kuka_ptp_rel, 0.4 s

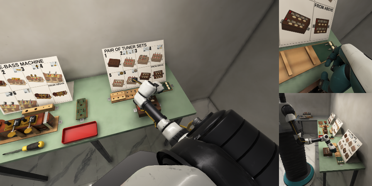R joints 5 18 84 -24 -75 81, 425 -464 53, 9 -9 -99, 24 -96 11, 5, tips 17 33 107, 18 61 108, 7 44 74, -10 40 66, -22 39 59. Torso joints 451. Base. Head -38 52. Camera 50 -51 747, 49 -38 -78, -62 -79 0

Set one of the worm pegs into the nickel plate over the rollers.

PTP_REL {A1 -6.73, A2 14.62, A3 -0.36, A4 20.04, A5 19.61, A6 -18.10}
GRIP(4.6)
